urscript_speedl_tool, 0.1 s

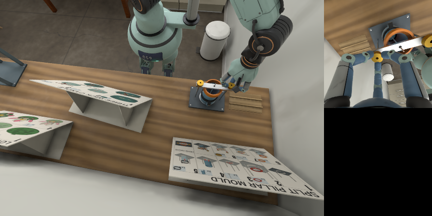R 257 557 296, 0 100 0, -54 0 84, 20, tips 0 -20 145, 15 8 145, -15 9 145. Base. Camera 731, -5 94 34, 100 6 0

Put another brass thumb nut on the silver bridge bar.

speedl(in_tool([-0.001, -0.001, 0.016, 0.00, 0.00, 0.00]), a=5)
rq_move(246)
set_thumb([0.000, 0.000, 0.000])
set_index([0.000, 0.000, 0.000])
set_middle([0.000, 0.000, 0.000])
set_base([0.000, 0.000, 0.00])
